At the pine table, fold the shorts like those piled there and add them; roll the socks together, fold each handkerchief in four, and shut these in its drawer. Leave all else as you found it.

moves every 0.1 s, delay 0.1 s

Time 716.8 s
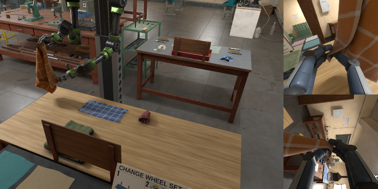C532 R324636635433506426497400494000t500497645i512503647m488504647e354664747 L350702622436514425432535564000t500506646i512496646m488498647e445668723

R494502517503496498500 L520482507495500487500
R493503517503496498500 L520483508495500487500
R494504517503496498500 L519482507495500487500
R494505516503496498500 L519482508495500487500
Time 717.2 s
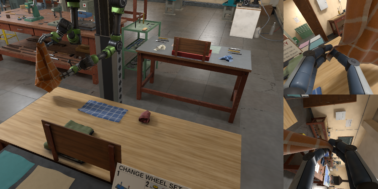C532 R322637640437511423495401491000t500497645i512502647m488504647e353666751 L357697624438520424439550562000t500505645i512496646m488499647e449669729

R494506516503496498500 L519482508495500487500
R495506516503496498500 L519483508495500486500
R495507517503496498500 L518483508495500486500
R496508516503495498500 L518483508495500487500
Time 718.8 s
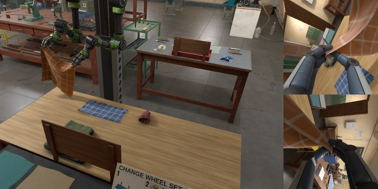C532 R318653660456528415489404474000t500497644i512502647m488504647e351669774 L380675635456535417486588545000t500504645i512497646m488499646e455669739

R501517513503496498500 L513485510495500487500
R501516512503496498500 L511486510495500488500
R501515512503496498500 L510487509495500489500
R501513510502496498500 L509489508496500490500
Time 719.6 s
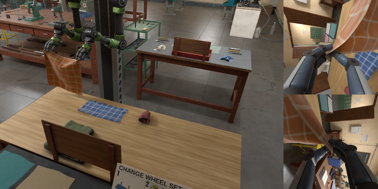C532 R318663667464535414487406467000t500497644i512502647m488504647e353669783 L387666640464536414509593535000t500504645i512497646m488499646e456669740

R500504504 L504495503499499496500
R500503503500499500500
hold
hold
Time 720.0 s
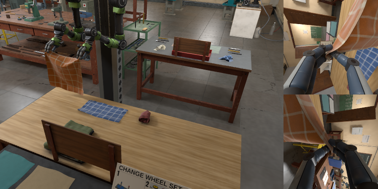C532 R318665668466536413487407466000t500497644i512502647m488504647e353669785 L388665641466537413513593534000t500504645i512497646m488499646e456669739

R501499501
hold
hold
hold
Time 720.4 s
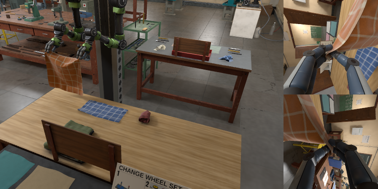C532 R318665668466536413487407466000t500497644i512502647m488504647e353669785 L388665641466537413513593534000t500504645i512497646m488499646e456669739

hold
R501499501
hold
hold
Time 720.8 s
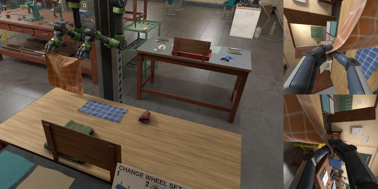C532 R318665668466536413487407466000t500497644i512502647m488504647e353669785 L388665641466537413513593534000t500504645i512497646m488499646e456669739

hold
hold
hold
hold
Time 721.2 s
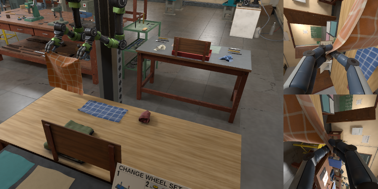C532 R318665668466536413487407466000t500497644i512502647m488504647e353669785 L388665641466537413513593534000t500504645i512497646m488499646e456669739

hold
hold
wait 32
R501499503 L501499504
R502499505 L502499506
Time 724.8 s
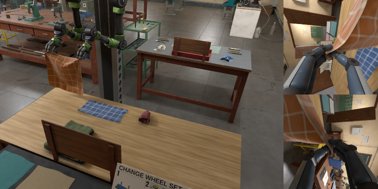C532 R318665668466536413487407466000t500497644i512502647m488504647e353669785 L388665641466537413513593534000t500504645i512497646m488499646e456669739

R503500509 L504500509
R504500511 L505500511
R505501514 L505500514
R505501516 L506501516
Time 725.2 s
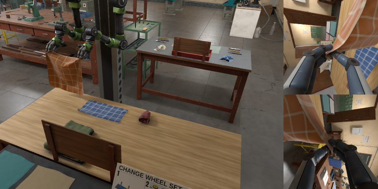C532 R320665671466536413487407466000t500497644i512502647m488504647e354669788 L389665644466537413513593534000t500504645i512497646m488499646e458669742

R506503519 L507503518
R506504521 L508505520
R506510522 L508509521
R506514519 L507515519
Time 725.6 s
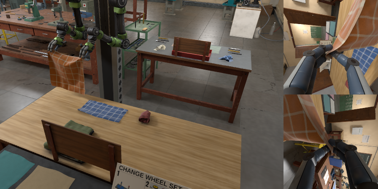C532 R322667678466536413487407466000t500497644i512502647m488504647e356667796 L392667650466537413513593534000t500504645i512497646m488499646e464668747

R503521510502500499500 L504521510501501499500
R500525500503500499500 L500525499503501499500
R496528490504500498500 L497528490504500498500
R494527485504500498500 L494527484504500498500
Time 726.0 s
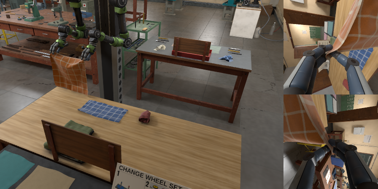C532 R322675679466539414486408464000t500497644i512502647m488504647e356667799 L393675652466539414514592536000t500504644i512497646m488499646e466668749

R493526482504500499500 L493526482504500499500
R493524480503500499500 L492524480503500499500
R492523479503500499500 L492522480502500499500
R492521478 L492521479502500499500
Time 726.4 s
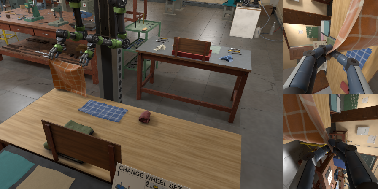C532 R319684672467543416484410460000t500498644i512502647m488504647e355668792 L390684644467543416516590540000t500504644i512497646m488499646e462669745

R492519478502500499500 L492520478502500499500
R492518477502500499500 L492519476503500499500
R491517476502500499500 L491518476
R490517475502500499500 L491517475502500499500
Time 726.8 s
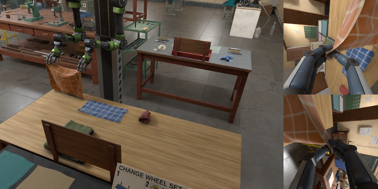C532 R316691664467545417483411458000t500498644i512502647m488504647e353669784 L386692636468546417517589542000t500504644i512497646m488499646e456669739

R490517476503500499500 L491516476502500499500
R491517476 L491516475502500499500
R491517475502499499500 L491516475502500499500
R491517475502499499500 L491517475502500499500
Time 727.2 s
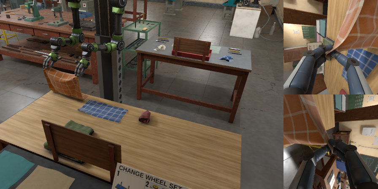C532 R312698655468548418482412455000t500498644i512502647m488504647e351669775 L383698627468548418518588545000t500504644i512497646m488499646e450669732

R491517475502500499500 L491517476502500500500
R491517476502500500500 L491517476502500500500
R491517476502500500500 L491518476502500499500
R491518477 L491518476502500499500
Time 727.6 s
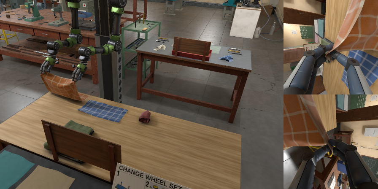C532 R309704646468550419482413453000t500498644i512502647m488504647e348669765 L379704618468550419518587547000t500504644i512497646m488499646e445668724

R491518476502500499500 L491518476
R491518476 L491518476501500500500
R491517476 L491518476502500500500
R491517476501500499500 L491517476
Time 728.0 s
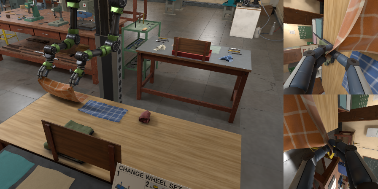C532 R305711637469552420481414452000t500498644i512502647m488504647e345667756 L376711609469552420519586548000t500504644i512497646m488499646e440666716

R491516476502500499500 L491516476502500499500
R491516475 L492516476
R491515475 L491515475
R491514475501500500500 L491514474
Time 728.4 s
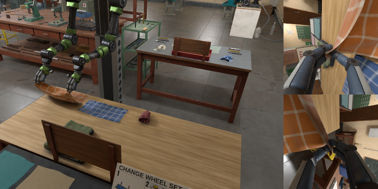C532 R302717628469553421480415450000t500498644i512502647m488504647e341663746 L372717600469553421519585550000t500504644i512497646m488499646e434662707

R491512475 L491512475501500500500
R491511476 L491511476
R492510478 L492510479
R493508480 L493508480
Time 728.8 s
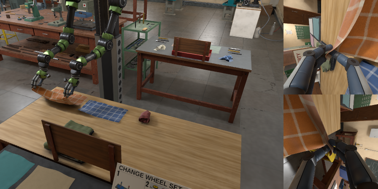C532 R298722619469554422480416450000t500498644i512502647m488504647e338658735 L369722591469554422519584550000t500504644i512497646m488499646e428657697

R494506482 L494507483
R495505485 L494505484
R495504487 L495504487
R496503490 L496503489
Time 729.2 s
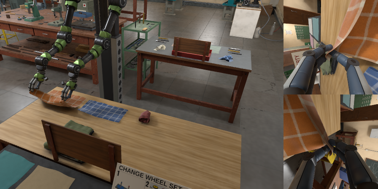C532 R296724613469554422480416450000t500498644i512502647m488504647e335653727 L366724585469554422519584550000t500504644i512497646m488499646e424651690

R497502492 L498502492
R498501495 L499501494
R499500497
L500499500
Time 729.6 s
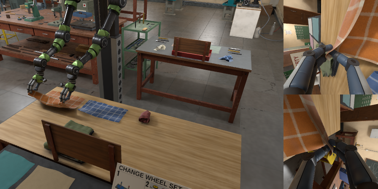C532 R295725610469554422480416450000t500498644i512502647m488504647e334650723 L365725582469554422519584550000t500504644i512497646m488499646e422647686

hold
R501498501
hold
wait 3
L501498502
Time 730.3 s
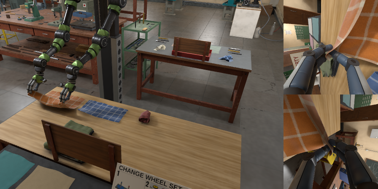C532 R295725610469554422480416450000t500498644i512502647m488504647e334650723 L365725582469554422519584551000t500504644i512497646m488499646e422647685

hold
hold
hold
R501497503 L502497503
R502496505501500500500 L503495506
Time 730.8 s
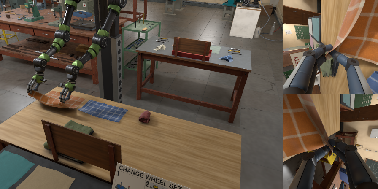C532 R295725610469554422480416450000t500498644i512502647m488504647e334650723 L365725583469554422519584551000t500504644i512497646m488499646e422647686

R503493509 L503493509501500499500
R504491512501500499500 L504491512
R505489516501500499500 L505489515501500499500
R505488518502500499500 L506489519502500499500
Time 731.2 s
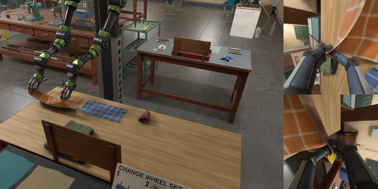C532 R296723614469555423479417449000t500498644i512502647m488504647e335654728 L366723586470555422520583552000t500503644i512497646m488499646e424651691

R507489522 L507489522
R508491524503500499500 L508490524502500499500
R509494526503500499500 L509493526503500499500
R509496526504500499500 L509496526504500499500
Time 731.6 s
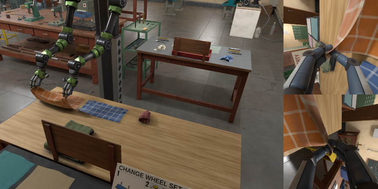C532 R298720621470558424478419446000t500498644i512502647m488504647e338659736 L369720594471558424521581554000t500503644i512497646m488499646e429657698

R510499527504500499500 L509499526505500499500
R510501526505500498500 L510501526505500498500
R510503526505500498500 L510503527505500498500
R510503526505500498500 L510503527505500498500
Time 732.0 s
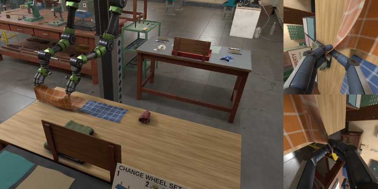C532 R302720630471563428477422441000t500498644i512502647m488504647e340662743 L372720603472563428523578559000t500503644i512497646m488499646e432661705

R510504526505499498500 L510505526505500498500
R510506526506499498500 L510506525506500498500
R509509524506500498500 L510509524506500497500
R509512523507500498500 L509512523506500497500
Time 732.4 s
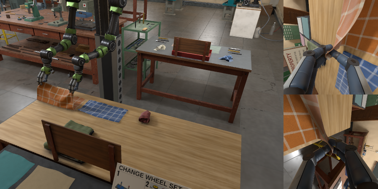C532 R305722639473568432475427436000t500498644i512502647m488504647e342664748 L376722612473569432525573564000t500503644i512497646m488499646e435663710

R508515521506500497500 L508515522506500497500
R508516521507500497500 L508516521507500498500
R507517521507500497500 L508517520507500498500
R508517520507500498500 L508517519507500498500
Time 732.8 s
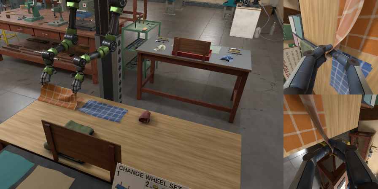C532 R308728646476575438473433431000t500498644i512502647m488504647e343665751 L379728619476574438527567569000t500503644i512497646m488499646e437664712

R507517518506500498500 L507517518506500497500
R507517516506500498500 L506517517506500498500
R505515514505500498500 L505515514505500498500
R504512512504500498500 L505513512504500498500
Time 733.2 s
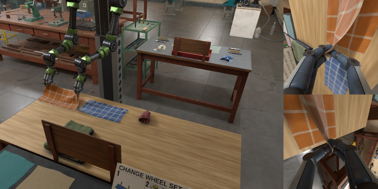C532 R310734652478579443471439426000t500498644i512502647m488504647e343666752 L381734625478579443529561574000t500503644i512497646m488499646e437665713

R503509509503500499500 L504509509503500499500
R503506506502500499500 L503507507503500499500
R502504503
R501501502
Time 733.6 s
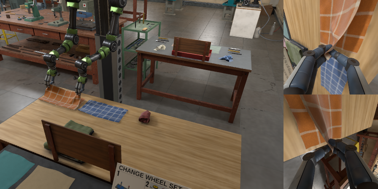C532 R311737655479581446470442424000t500498644i512503647m488504647e344666753 L382737627479582446530558576000t500503644i512497646m488499646e437665713

hold
hold
hold
hold
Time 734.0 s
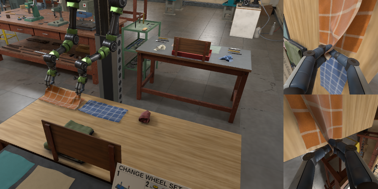C532 R311737655479581446470442424000t500498644i512503647m488504647e344666753 L382737627479582446530558576000t500503644i512497646m488499646e437665713

hold
hold
hold
hold
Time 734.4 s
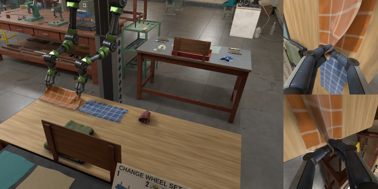C532 R311737655479581446470442424000t500499644i512503647m488504648e344666753 L382737627479582446530558576000t500503644i512497646m488499646e437665713

hold
hold
hold
hold
hold
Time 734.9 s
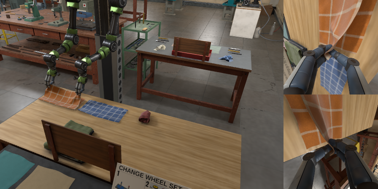C532 R311737655479581446470442424000t500499643i512503647m488504647e344666753 L382737627479582446530558576000t500503644i512497646m488499646e437665713

hold
hold
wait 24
R501502502 L501501502
R502505504501500500500 L502504505
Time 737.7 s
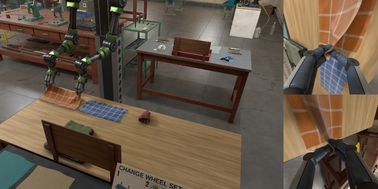C532 R311737655479581446470442424000t500499643i512503647m488504647e344666753 L382737627479582446530558576000t500503644i512497646m488499646e437665713

R503509507 L503508508
R504511509 L504511510
R504513510501500500500 L504514511501500500500
R504515510 L504515511
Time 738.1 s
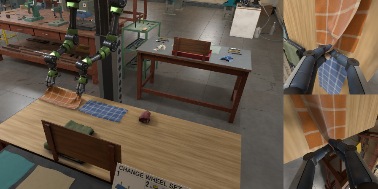C532 R312741657479582447470443424000t500499643i512503647m488504647e344666754 L383741630479582447530557576000t500503644i512497646m488499646e438665715

R503516509 L504516511
R503516509 L504516510501500499500
R503516509 L503516509
R503515508 L503515508
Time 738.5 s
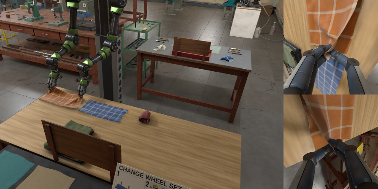C532 R313747660479582447470443423000t500499643i512503647m488504647e344667755 L384747633480583447530556577000t500503644i512497646m488499646e439666716

R503513506 L503513507
R502509505 L502510506
R501505503
R501502502
